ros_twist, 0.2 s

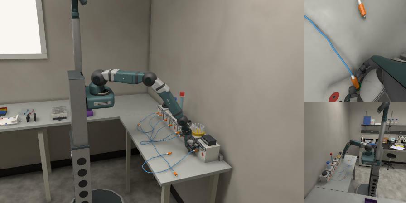R 640 -386 45, 50 -70 -50, -4 56 -83, 15, tips 17 26 106, 17 68 108, 7 43 74. Camera -189 -1581 897, 35 87 -34, 93 -36 4

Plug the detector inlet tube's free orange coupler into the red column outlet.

twist: {linear: {x: -0.095, y: 0.072, z: 0.059}, angular: {x: 0.08, y: -0.14, z: -0.26}}
gripper: {position: 0.015}
thumb: {thumb_x: 0.000, thumb_y: 0.000, thumb_z: 0.000}
index: {index_x: 0.000, index_y: 0.000, index_z: 0.000}
middle: {middle_x: 0.000, middle_y: 0.000, middle_z: 0.000}
